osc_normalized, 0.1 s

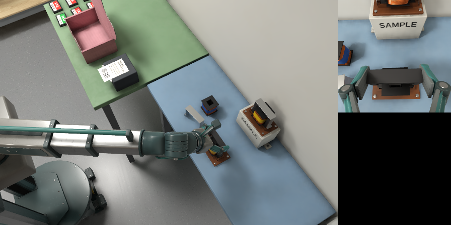R 792 -389 103, 75 0 -66, 0 -100 0, 79. Camera 477 -678 1060, 20 43 -88, 87 -49 -4

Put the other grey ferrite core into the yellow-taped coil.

[0.000, 0.000, -0.017, 0.000, 0.000, 0.000, -0.45]
